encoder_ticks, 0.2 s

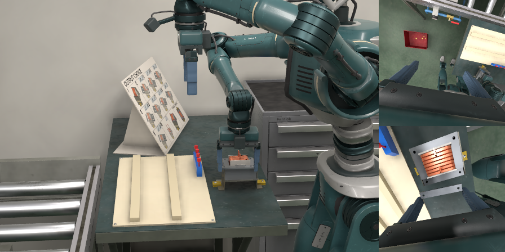R joints 82 39 -115 133 -115 77 13, 268 -140 84, 0 -7 -100, -100 6 0, 95. L joints 135 46 -111 96 -59 100 -133, 430 234 442, 0 0 -100, 0 -100 0, 110. Torso joints 481. Base. Camera 515 1585 788, -6 -95 -31, -100 6 -1
2985,2491,734,3567,735,2921,2195,95,3584,2568,788,3136,1382,3185,536,110,481,0,0,2048

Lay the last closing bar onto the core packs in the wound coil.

2967,2496,720,3584,706,2921,2216,85,3584,2568,788,3137,1382,3185,536,110,481,0,0,2048
